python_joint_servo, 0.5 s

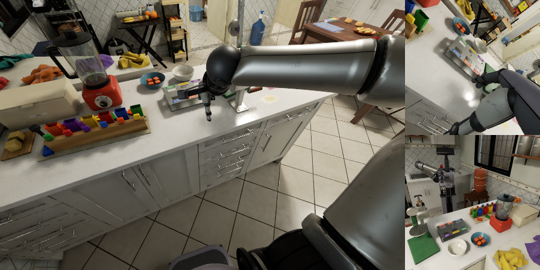R joints 157 43 38 116 -82 -57 65, 483 -141 239, 1 1 -100, 100 -8 1, 81, tips 13 -11 103, 20 89 104, 5 90 105, -8 34 56. Torso joints 805. Base. Head -16 50. Camera 118 -27 564, 61 -17 -77, -28 -96 0
arm.servo_j([2.749, 0.748, 0.664, 2.026, -1.439, -0.987, 1.129])
arm.gripper.move(0.081)
arm.move_thumb(0.013, -0.011, 0.103)
arm.move_index(0.020, 0.089, 0.104)
arm.move_middle(0.005, 0.090, 0.105)
arm.move_ring(-0.008, 0.034, 0.056)
torso.move(0.805)
base.move(0.000, 0.000, 0.000)
head.move(-0.283, 0.880)

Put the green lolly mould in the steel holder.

arm.servo_j([2.746, 0.744, 0.666, 2.023, -1.438, -0.987, 1.129])
arm.move_thumb(0.013, -0.010, 0.103)
arm.move_ring(-0.008, 0.034, 0.055)
base.move(0.087, 0.058, 0.044)
